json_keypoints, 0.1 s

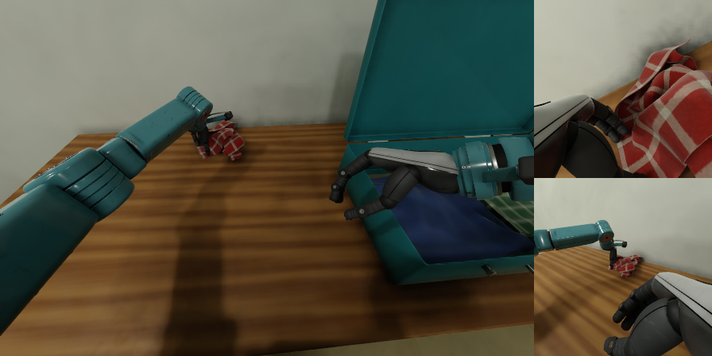R 415 -125 177, -21 61 -77, 95 32 0, 20, tips 15 29 124, 21 64 125, 4 65 125. L 784 226 16, 0 0 -100, -83 -56 0, 55, tips 15 -12 124, 21 -81 125, 4 -81 125. Base. Head 0 46. Camera 234 0 420, 70 0 -72, 0 -100 0
{"right": {"points": [440.7, -197.4, 268.4, 396.4, -131.1, 176.6, 434.3, -118.0, 176.5], "thumb": [14.9, 29.3, 124.1], "index": [21.0, 64.0, 125.2], "middle": [4.2, 64.6, 125.1]}, "left": {"points": [784.3, 225.8, 135.7, 753.5, 205.1, 15.6, 815.5, 246.6, 15.7], "thumb": [15.1, -11.9, 124.2], "index": [21.2, -81.5, 125.3], "middle": [3.7, -81.5, 125.1]}, "base": [0.0, 0.0, 0.000], "head": [0.000, 0.797]}

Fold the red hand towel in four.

{"right": {"points": [441.0, -197.4, 268.4, 396.4, -131.1, 176.6, 434.4, -118.0, 176.4], "thumb": [15.0, 29.3, 125.0], "index": [21.2, 64.9, 125.3], "middle": [4.0, 65.3, 125.0]}, "left": {"points": [784.3, 225.8, 131.7, 753.5, 205.1, 11.6, 815.5, 246.6, 11.7], "thumb": [15.2, -12.2, 124.2], "index": [21.2, -82.2, 125.3]}, "base": [-0.2, 0.0, 0.000], "head": [0.000, 0.796]}
